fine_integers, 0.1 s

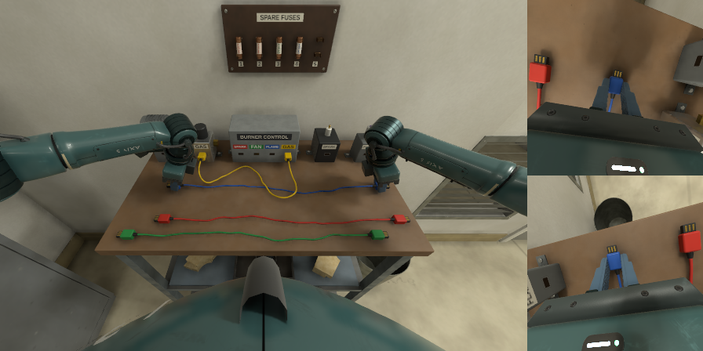R 515 -349 20, 8 -37 -92, -100 0 -9, 21. L 519 262 22, 8 36 -93, 100 0 8, 21. Base. Head 0 46. Camera 110 0 474, 70 0 -72, 0 -100 0
51466,-34871,1997,20291,-20619,4871,2083,51862,26237,2244,-20379,-20690,-4667,2123,0,0,0,-3,7977

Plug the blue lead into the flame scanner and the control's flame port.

51593,-34533,3665,20678,-20297,4928,0,51985,25331,3909,-20832,-20310,-4731,0,-16,-2,-1,-9,7970
